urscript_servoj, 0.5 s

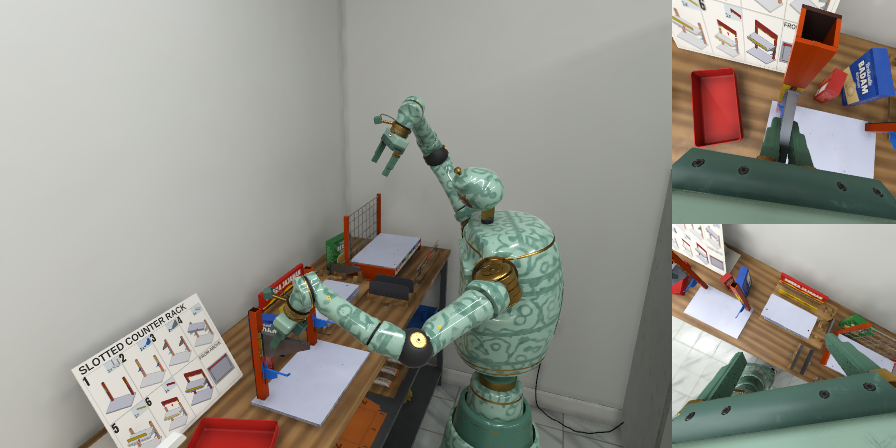R joints 155 25 -85 77 -126 145 -27, 416 -141 599, 49 0 -87, 39 -90 21, 110. L joints 75 47 -41 76 95 -101 -148, 653 379 215, 50 -13 -85, -26 -96 0, 11. Torso joints 321. Base. Camera 280 1393 900, 18 -93 -31, -98 -18 -3
servoj([2.7038, 0.4400, -1.4851, 1.3409, -2.1930, 2.5345, -0.4721]) # right
rq_move(0) # right
servoj([1.3022, 0.8225, -0.7179, 1.3276, 1.6658, -1.7599, -2.5792]) # left
rq_move(229) # left
set_torso([0.321])
set_base([0.000, 0.000, 0.0000])

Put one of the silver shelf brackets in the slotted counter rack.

servoj([1.2823, 0.8163, -0.7169, 1.3215, 1.6433, -1.7314, -2.5958]) # left
rq_move(254) # left
set_base([0.000, 0.000, 0.0001])
